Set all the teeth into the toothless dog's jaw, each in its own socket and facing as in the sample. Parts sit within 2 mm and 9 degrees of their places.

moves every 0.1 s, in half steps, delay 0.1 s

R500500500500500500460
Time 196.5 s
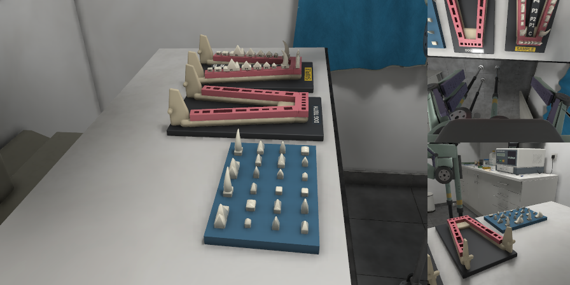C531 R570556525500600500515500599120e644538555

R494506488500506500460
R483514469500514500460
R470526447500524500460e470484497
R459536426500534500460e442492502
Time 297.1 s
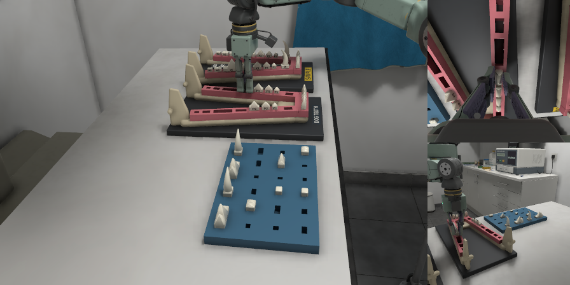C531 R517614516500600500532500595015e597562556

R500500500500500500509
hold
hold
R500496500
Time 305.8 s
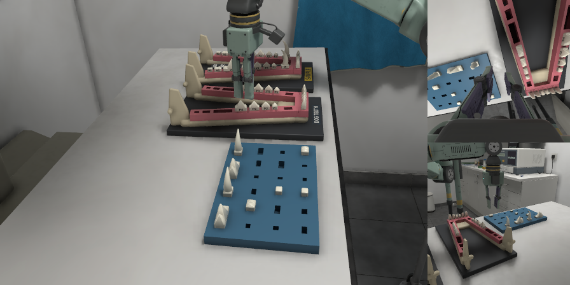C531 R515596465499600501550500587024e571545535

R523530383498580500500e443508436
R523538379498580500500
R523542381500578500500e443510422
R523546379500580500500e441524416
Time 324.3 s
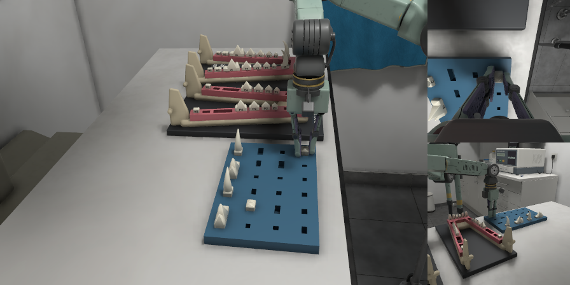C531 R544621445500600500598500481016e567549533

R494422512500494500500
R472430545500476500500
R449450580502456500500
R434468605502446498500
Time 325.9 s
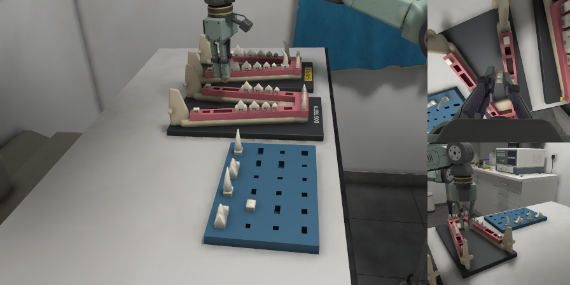C531 R499602517500600499543501590016e582559548

R479526531502482500500
R489518514502492500500
hold
hold
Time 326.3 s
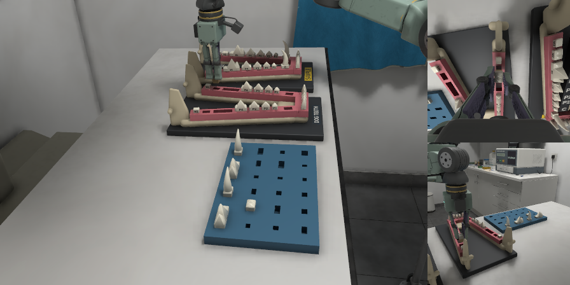C531 R495606523500600500533500595016e581561548

hold
R500518498
R500534498
R500536500
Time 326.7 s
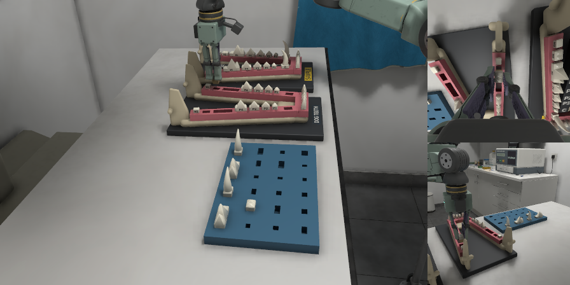C531 R496608523500600500533500594016e581562548

R500524500
R500516500
R500512500
R500508500
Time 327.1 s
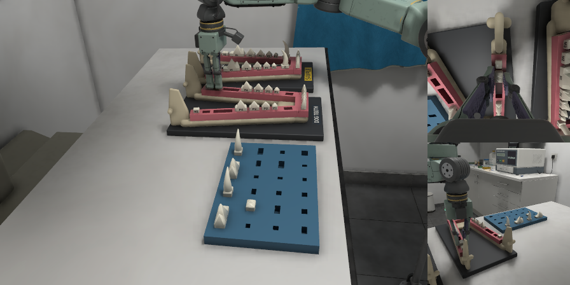C531 R495613523500600500533500594016e581564549

hold
hold
R500502500500500500510
hold
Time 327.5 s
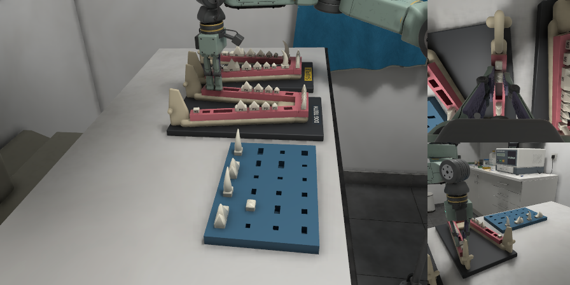C531 R495614523500600500533500594017e581565549

hold
hold
R500486500
R500464500
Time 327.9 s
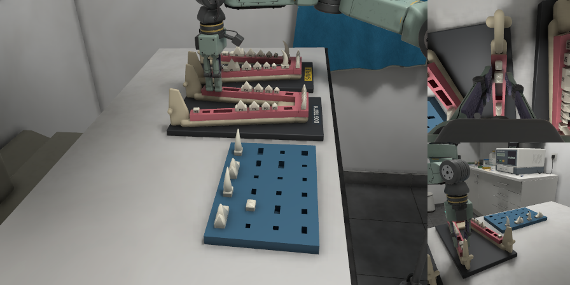C531 R495613523500600500533500594027e581564549

R503446478500508500500
R509446438500520500500
R512458400500532500500
R515472379500540500500
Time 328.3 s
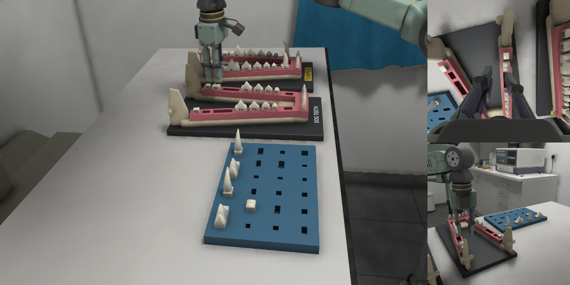C531 R497603512500600500545500589027e579558546

R515482371500544500500
R516488365500546500500
R518492365498546500500
R518496365498546500500
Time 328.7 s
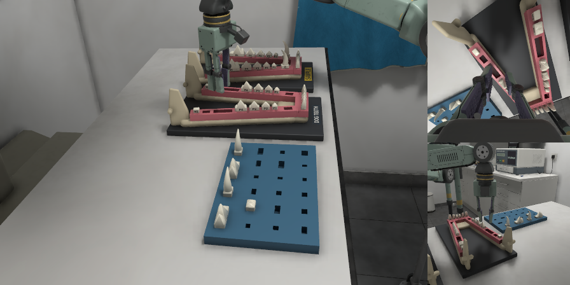C531 R500600484500600501570500571027e571554539

R517498367498546500500
R518502365500546500500
R518502365500548500500
R516504365498546500500
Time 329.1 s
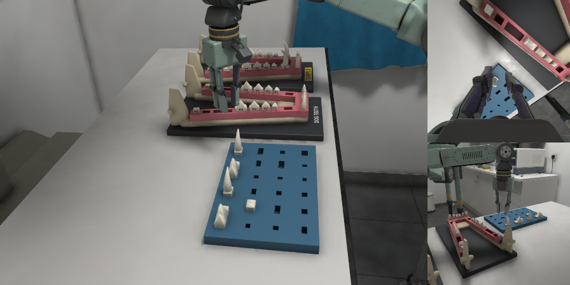C531 R504600456500600501590500544027e560550525

R515506367498546500500
R518508365498546500500
R517508367498546500500
R517512369500546500500
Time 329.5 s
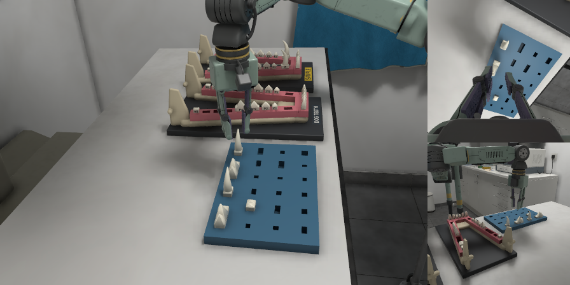C531 R507602428500600500599500513027e550547507

R515514379500542500500
R512516392498536502500
R509518418498528502500
R508520442498520500500
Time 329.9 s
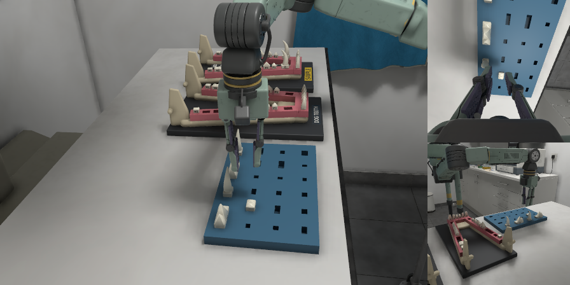C531 R510605405500600501599500486027e545547488

R503518468498512500500
R500508488
hold
hold
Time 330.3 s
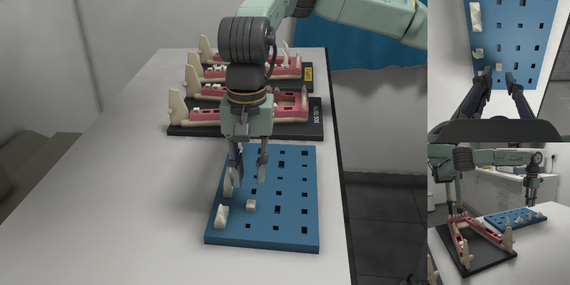C531 R511607401500600500598500481027e544548485

hold
R500522500
R500542500
R500556500
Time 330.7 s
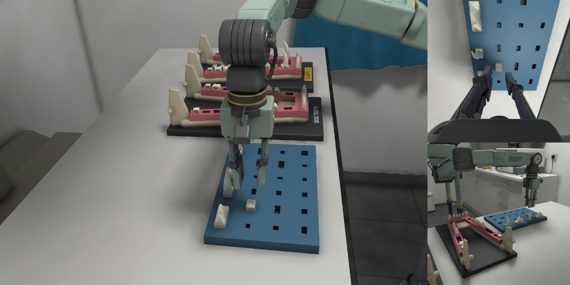C531 R510612401500600500598500481027e544550485

R500554502
R502548500
R500536500
R500524500
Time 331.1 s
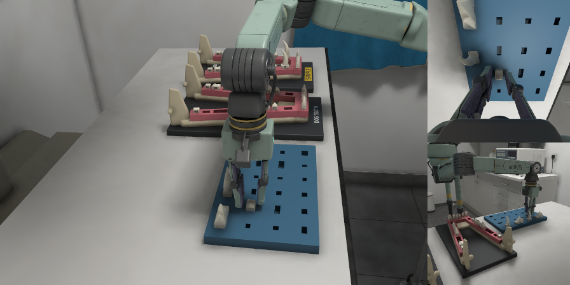C531 R511621401500600500598500481027e543554486

R500512500500500500485
hold
hold
hold
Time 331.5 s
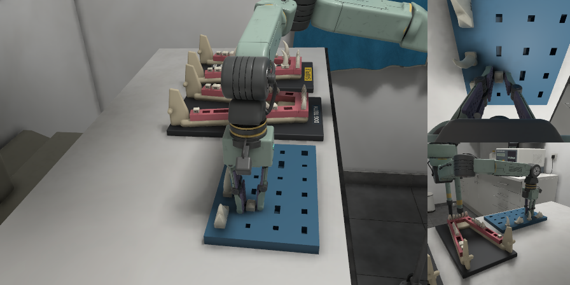C531 R511623401500600500598500481017e542555486

hold
hold
R500498500500500500494
R500484500
R500466502
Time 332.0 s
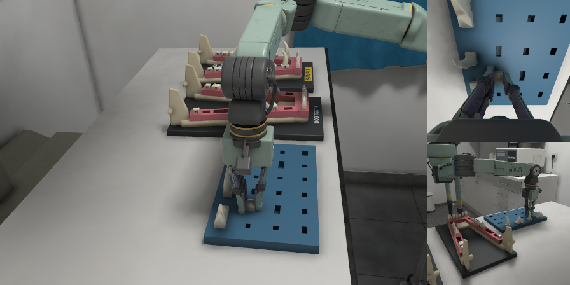C531 R511623401500600500598500481016e543554486

R498438506500498500500
R495420514500492500500
R488418546500474500500
R479428579500456500500
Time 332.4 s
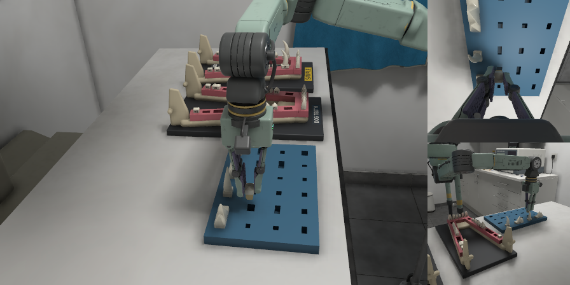C531 R510609403500600500599500485016e545548489

R472446605500442500500
R469464613502434500500
R469480621502430498500
R469488623502430498500
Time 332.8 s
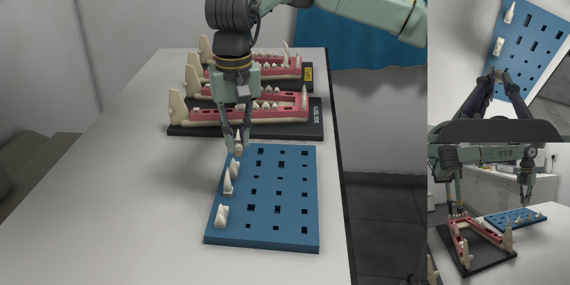C531 R504599425499600500596501528016e550547505

R467496623500430500500
R467500621500430500500
R469506621502430500500
R467510623502428500500
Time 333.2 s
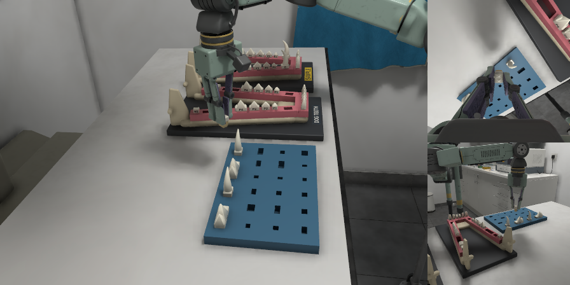C531 R498598451500600499571500571016e556552521

R469514619500430500500
R469518617500432500500
R474522603502440502500
R476524589502448502500
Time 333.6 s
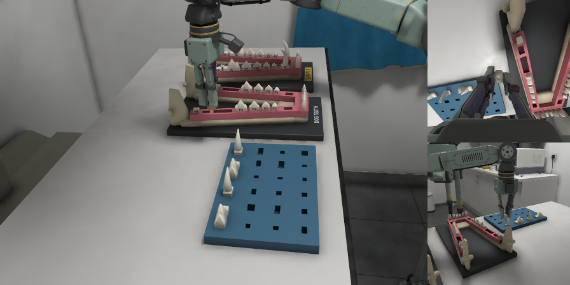C531 R491601475500600499529501596016e562557531

R484524559502462500500
R488522538502476500500
R495516518
R498506506500496500500
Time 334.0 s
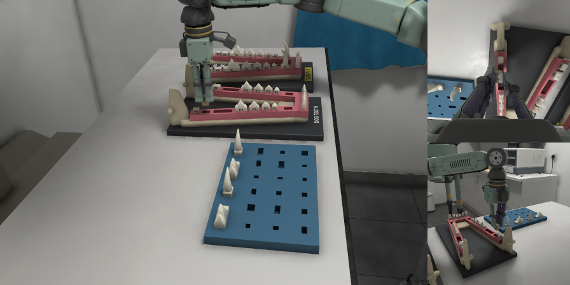C531 R488606487500600500506500600016e564560534

hold
R500498498500500500500
R500502500
R502518500
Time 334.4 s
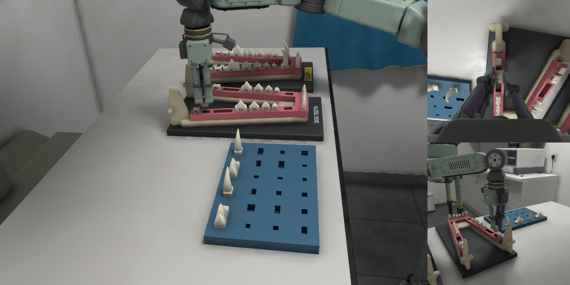C531 R488606487500600500505500600016e564560534

R502534498
R502534498
R500524498
R500516500
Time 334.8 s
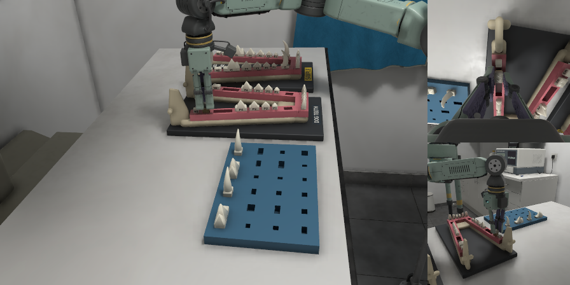C531 R488611487500600500505500600016e564562534

R500512500
R500508500
hold
hold
